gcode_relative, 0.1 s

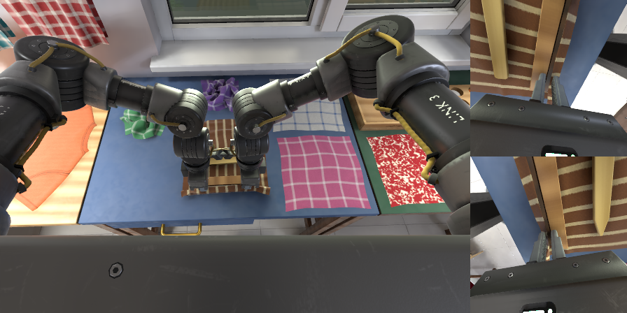R 375 -38 813, -12 -1 -99, 99 5 -12, 12. L 370 96 813, -12 -1 -99, -99 -4 12, 14. Base. Head 0 62. Camera 115 0 1475, 47 0 -88, 0 -100 0

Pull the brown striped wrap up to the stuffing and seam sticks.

T1 G91 G1 X1.6 Y-0.1 Z-0.1 A0.2 B-1.6 C0.0 S20.7
T2 G91 G1 X1.5 Y0.0 Z0.0 A0.1 B-1.7 C0.0 S18.0
